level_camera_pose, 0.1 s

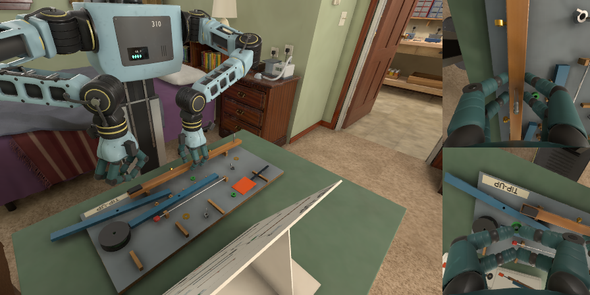R -229 376 426, 0 100 0, 46 0 89, 5, tips 19 -10 109, 19 11 109, -19 6 108, -19 -6 108. L -82 452 606, 0 100 0, 69 0 -73, 18, tips 18 18 130, 19 -17 130, -19 -17 131, -19 17 131. Base. Camera 1274, 2 54 84, 100 -3 0
R443594356500600500546500589005t500500500i500500500m500500500r500500500 L480613402500600500569500427018t500500500i500500500m500500500r500500500 B500500500

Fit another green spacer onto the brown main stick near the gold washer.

R443594356500600500546500589000t500503498i500495497m500498498r500501498 L480613402500600500568500427004t500489496i500519492m500518492r500480492
